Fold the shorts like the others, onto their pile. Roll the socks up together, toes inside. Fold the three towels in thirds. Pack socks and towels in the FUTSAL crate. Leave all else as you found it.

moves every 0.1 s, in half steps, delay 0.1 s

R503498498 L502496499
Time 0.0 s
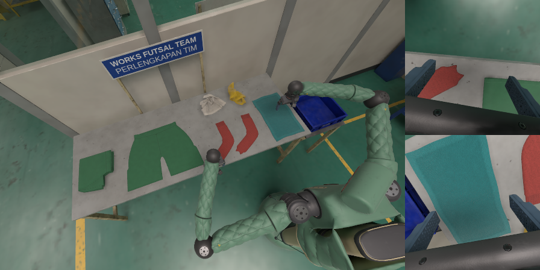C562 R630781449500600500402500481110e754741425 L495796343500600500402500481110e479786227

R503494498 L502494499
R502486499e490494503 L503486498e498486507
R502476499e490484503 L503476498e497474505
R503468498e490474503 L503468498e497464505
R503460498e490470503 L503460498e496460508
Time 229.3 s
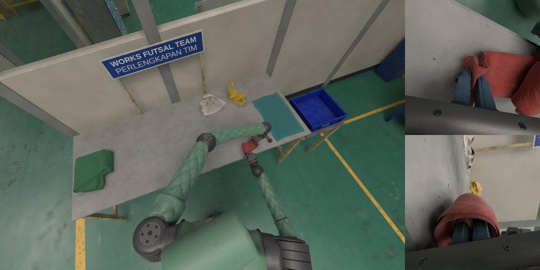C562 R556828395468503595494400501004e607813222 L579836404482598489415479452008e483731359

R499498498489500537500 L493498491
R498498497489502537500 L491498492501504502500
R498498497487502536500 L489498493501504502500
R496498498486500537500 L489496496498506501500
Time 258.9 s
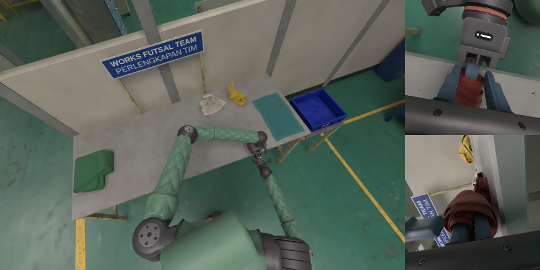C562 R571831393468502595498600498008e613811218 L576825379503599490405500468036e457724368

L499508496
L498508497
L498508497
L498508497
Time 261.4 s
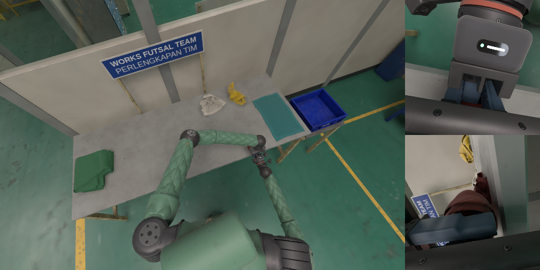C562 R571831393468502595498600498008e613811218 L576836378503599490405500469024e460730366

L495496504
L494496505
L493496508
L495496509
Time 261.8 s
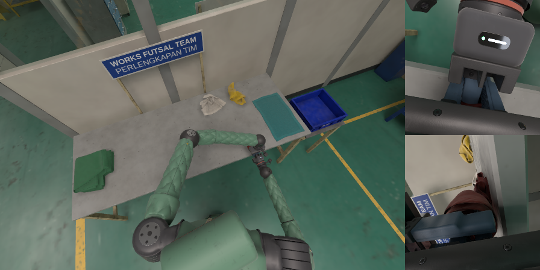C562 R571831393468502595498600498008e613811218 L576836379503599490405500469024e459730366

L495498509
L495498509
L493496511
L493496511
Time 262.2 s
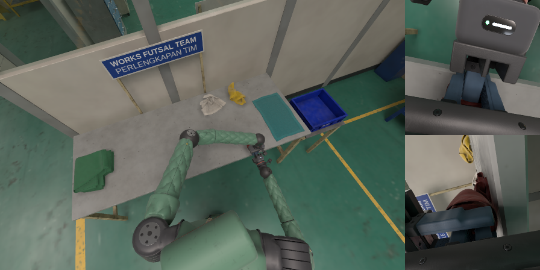C562 R571831393468502595498600498008e613811218 L575836381503599489405500469024e459731366

L495496509
L497496505
hold
hold
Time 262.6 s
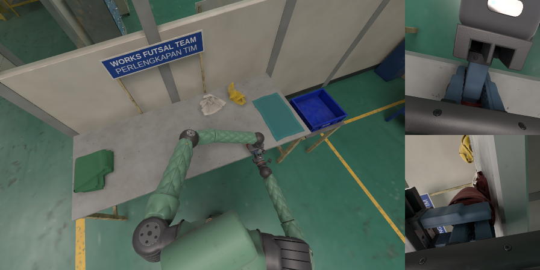C562 R571831393468502595498600498008e613811218 L575836383503599490405500469024e459731366

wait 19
R499496493 L495498507
R502496486 L492498512
R503498485 L491496515e512500498
R503496485 L493496513
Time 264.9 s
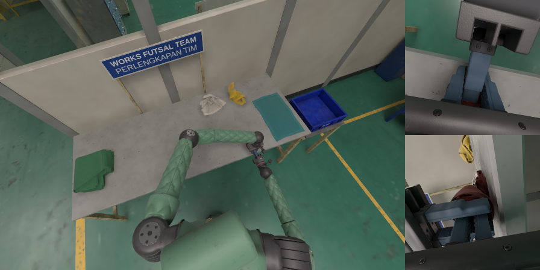C562 R572831391468502595498600497008e613810216 L574837385503599489405500469024e458730366

R502496486 L494496515
R502498486 L492496516
R502496486 L492496516
R503496485 L493496513
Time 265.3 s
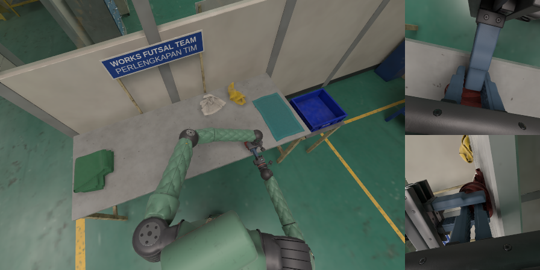C562 R572831388468502595498600497008e613810213 L573836389503599489405500469024e458730366

R503496485 L493496513
R502498486 L491496515503500500500
R502498486 L491498515
R502496486 L491498515
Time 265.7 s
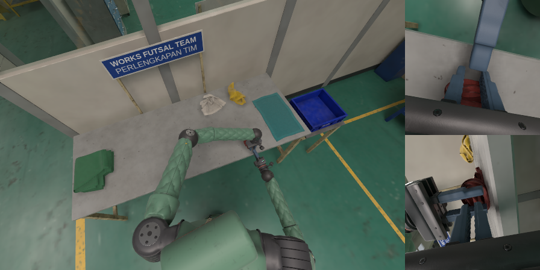C562 R573831386468502595498600498008e614810211 L572836392503600491405500469024e458730366

R502496486 L494496515
R502496486 L494496515
R503496488 L493496513
R503496488 L493496513
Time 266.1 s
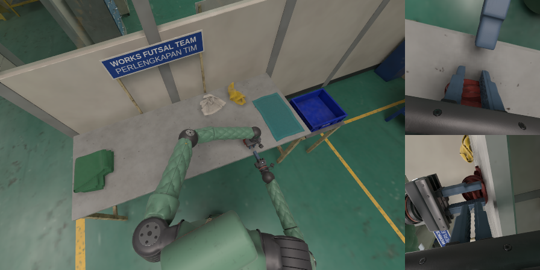C562 R574831383468502595498600498008e614809208 L570836396503599490405500469024e458730366

R503498490 L493496508
hold
hold
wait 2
L501486492499500498500
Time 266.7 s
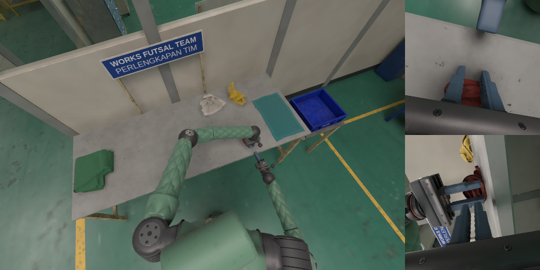C562 R575831382468502595498600498008e614809207 L570836397503600491405500469024e457730366

L506474485
R496496498 L505458483500500500500e509478505
L502444486504500502500
L503434490507500502500
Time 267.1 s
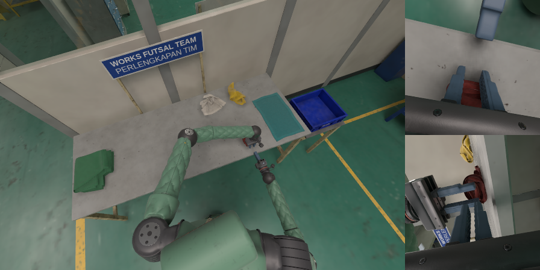C562 R575831382468502595498600498008e614809207 L571830394503599491405500469024e456724368

L501440492
L499446496504500502500
L496462498
L499478498
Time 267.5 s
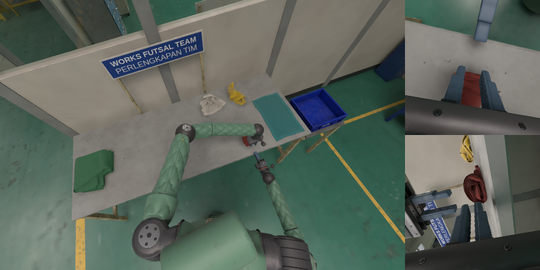C562 R575831382468502595498600498008e614809207 L571819393502600494405500469024e454718370

hold
hold
hold
hold
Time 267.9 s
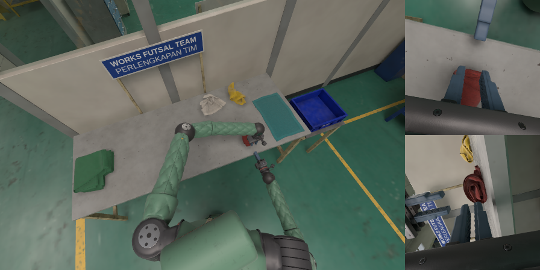C562 R575831382468502595498600498008e614809207 L572818393502600494405500469024e454718370

hold
L487478493503506500512e497490502
L474458487503512500500e481474508
L462432482504518499500e464456513
L453418476506524501500e457450514
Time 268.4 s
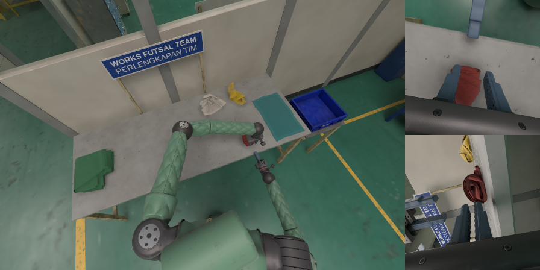C562 R575831382468502595498600498008e614809207 L567811391502600496403501476036e449712372

L446410474506528501500e449442513
L445416472504532502500e451448509
L445426472504534502500e451456506
L445438472503536500500e448462503
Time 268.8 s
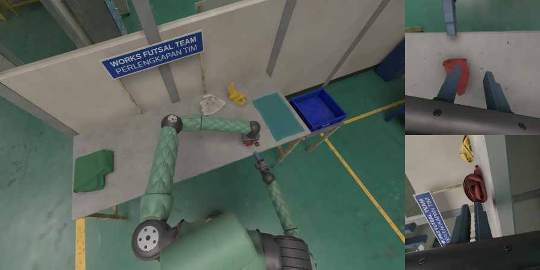C562 R575831382468502595498600498008e614809207 L556793386500600500400500499036e436699374

L445452472500538500500e450468502
L444452475500538500500
L446458474498538501500
L449456474498538501500
